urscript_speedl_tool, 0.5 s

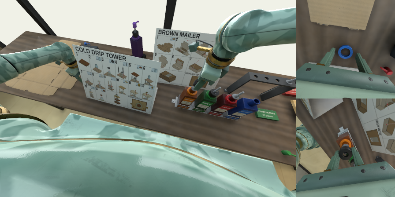R 215 350 239, 1 100 0, 46 0 89, 37. L -419 543 417, 0 100 0, 32 0 95, 64. Base. Camera 567, 0 90 43, 100 0 0

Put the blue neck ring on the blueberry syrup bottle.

speedl(in_tool([0.002, 0.000, 0.053, -0.01, 0.00, 0.77]), a=5) # right
rq_move(178) # right
speedl(in_tool([0.001, -0.001, 0.025, -0.01, -0.02, 0.00]), a=5) # left
rq_move(155) # left
set_base([0.000, 0.000, 0.000])
